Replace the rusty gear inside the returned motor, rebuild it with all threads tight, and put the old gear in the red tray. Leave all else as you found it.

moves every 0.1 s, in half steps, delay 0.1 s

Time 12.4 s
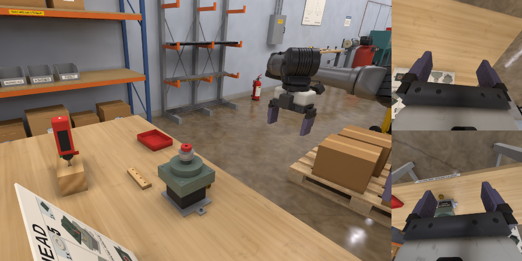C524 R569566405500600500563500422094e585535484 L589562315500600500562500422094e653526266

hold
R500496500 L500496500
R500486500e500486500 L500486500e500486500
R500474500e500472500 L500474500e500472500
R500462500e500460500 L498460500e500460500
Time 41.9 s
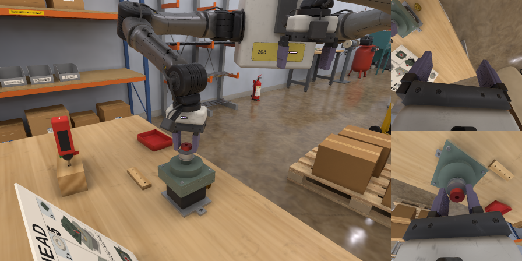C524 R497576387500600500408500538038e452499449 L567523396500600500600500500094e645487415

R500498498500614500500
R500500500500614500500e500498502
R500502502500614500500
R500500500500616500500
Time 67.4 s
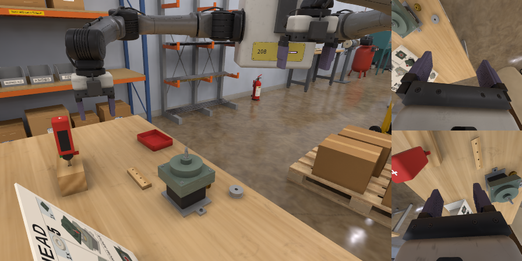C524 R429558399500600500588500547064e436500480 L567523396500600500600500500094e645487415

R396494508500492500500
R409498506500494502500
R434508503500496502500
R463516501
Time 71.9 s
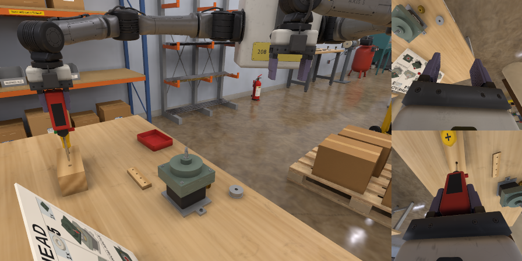C524 R409552401500600500587500550042e436499478 L556533399498599488599500486055e638492415

R580462500500508500500 L435558517457552512460
R602472500500510500500 L438554516456554518460
R616480499500510500500e496492518 L438550516457556522460
R618484500500512498500e498490508 L438548514458556526460
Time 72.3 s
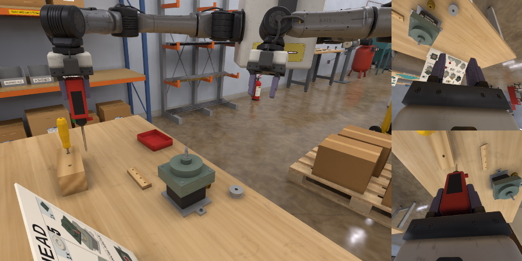C524 R428545401499600499590501544042e435498483 L543545402479590463587500450035e634497415

R618488500500512498500 L434546515461556531465
R618492500500514498500 L433546517465556534500
R618494500500514498500 L431544519468556536500
R618494500500512498500 L427542518472554539500e507576507
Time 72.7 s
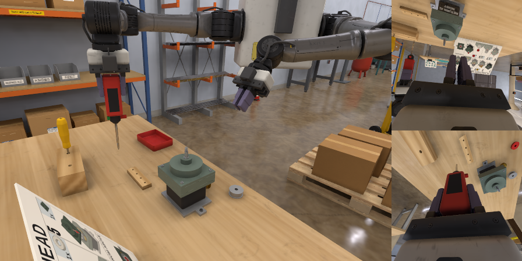C524 R452543402499600500593501536042e435497482 L528554406444571457560500420000e635509415

R618494500500512498500 L420540514477552542500e491578513
R618496500500512498500 L414536511482550539500
R613494498500510498500e517488455 L416522501487538532500
R604496499500508498500e517490455 L422508492491526523500
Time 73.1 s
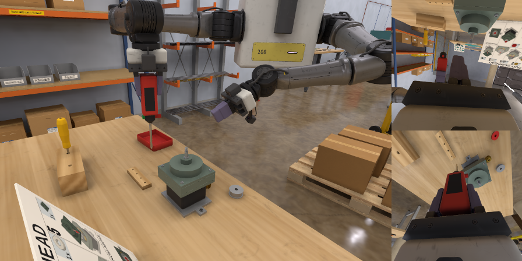C524 R476543402500600500596500528042e438496474 L511561408416547473531500405000e630522418

R580494500e516492462 L439500488
R553498501500502500500e511496474 L458498487499504504500
R526498501500502500500e507498485 L479500492
Re503496495
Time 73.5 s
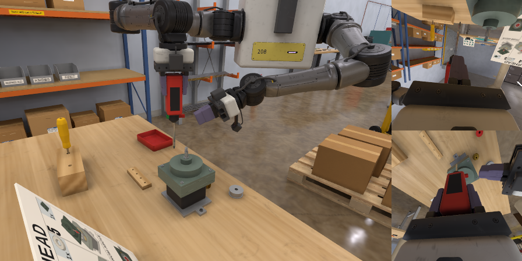C524 R488542402499600500597501526042e440495469 L502561406412543477525500403000e622522420

hold
hold
R498498498
hold
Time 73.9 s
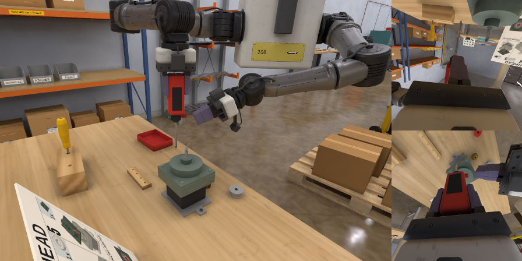C524 R488542402500600500597500525042e440495469 L502561406412543477525500403000e622522420

L501500496
hold
R500498500
hold
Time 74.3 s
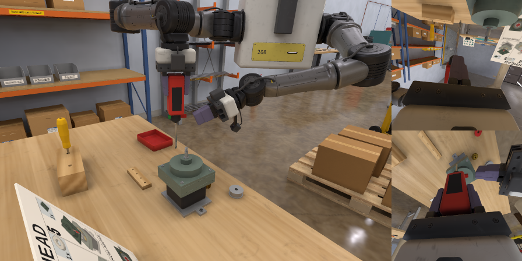C524 R488542402500600500597500525042e440495468 L502561406412543477525500403000e622522420

hold
L486500497
L475500495
L473498494
L480498496
L487500495
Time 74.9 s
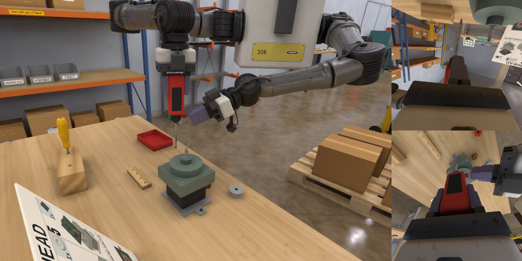C524 R488542402500600500597500525042e440495469 L498561405412543477525500403000e617521421

L488500498
hold
hold
hold
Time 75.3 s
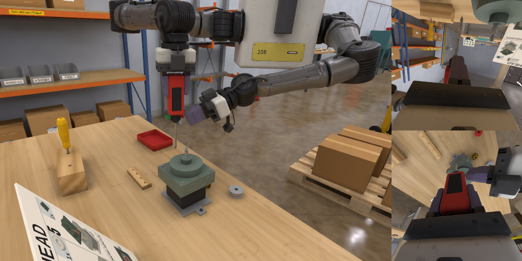C524 R488542402500600500597500525042e440495468 L496561404412543477525500403000e615521421

hold
hold
hold
L500500502
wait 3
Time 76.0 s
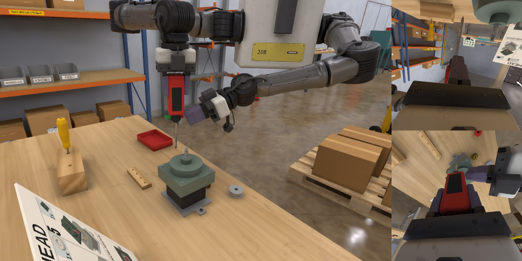C524 R488542402500600500597500525042e440495469 L496561405412543477525500403000e615521421

L514500503
R502498500 L531500506
R516500503 L559500510
R532502504 L581500514
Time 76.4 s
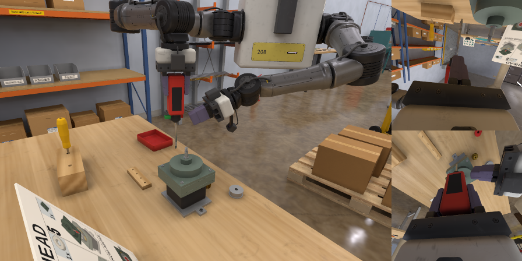C524 R489542403500600500597500525042e440495468 L502561406412543477525500403000e622523420

R545506507 L598502512
R549510508 L606502509e608508491
R536520505 L609500504e609500496
R516528501 L610500500e610498502
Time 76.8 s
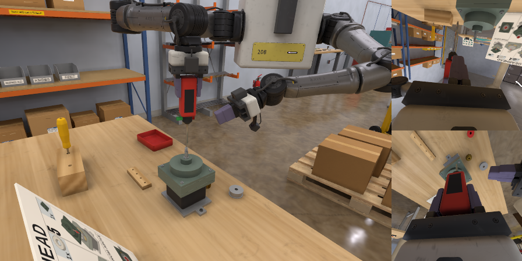C524 R498545404500600499597500525042e443495464 L523561408413543477526500403000e644525418

R504526501 L609500498e609496508
R500518500 L608500499e608486512
L611500498e607482518
L611500496e607480524
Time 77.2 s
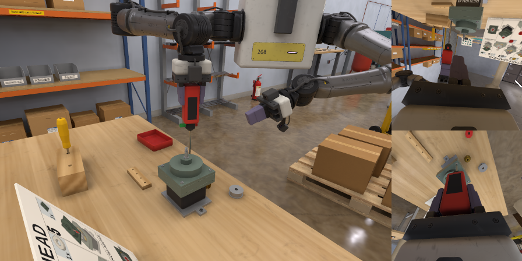C524 R499549404500600500597500525042e443496464 L546561408412542477525500403000e666523421

L611502496e604478529
L611502496e601472535
L609502496e596466538
L609502496
